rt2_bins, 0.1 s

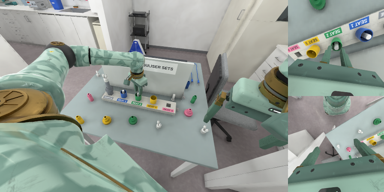R 344 -47 330, 0 0 -100, -12 99 0, 110. L 463 369 100, 2 0 -100, 16 99 0, 28. Base. Head 39 48. Camera 120 50 576, 52 42 -74, 63 -78 0

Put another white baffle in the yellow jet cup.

0 128 128 128 128 128 128 0 136 119 133 127 122 136 183 128 128 128 128 128
